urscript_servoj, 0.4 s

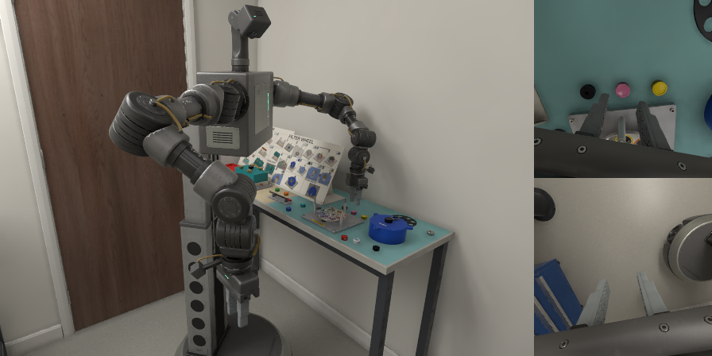R joints 74 97 -109 104 -55 -6 48, 242 -628 105, -1 0 -100, -74 68 1, 39. L joints 80 35 -113 95 -62 -11 0, 494 273 66, 0 0 -100, 51 -86 0, 39. Torso joints 906. Base. Camera 459 -1255 639, -23 93 -30, 97 24 1
servoj([1.2834, 1.6854, -1.9039, 1.8225, -0.9655, -0.1096, 0.8402]) # right
rq_move(165) # right
servoj([1.3945, 0.6036, -1.9673, 1.6524, -1.0820, -0.1869, -0.0041]) # left
rq_move(166) # left
set_torso([0.906])
set_base([0.000, 0.000, 0.0000])

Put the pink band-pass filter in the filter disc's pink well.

servoj([1.3562, 0.5898, -1.9723, 1.5974, -1.0520, -0.1868, -0.0339]) # left
set_base([0.000, 0.000, 0.0004])
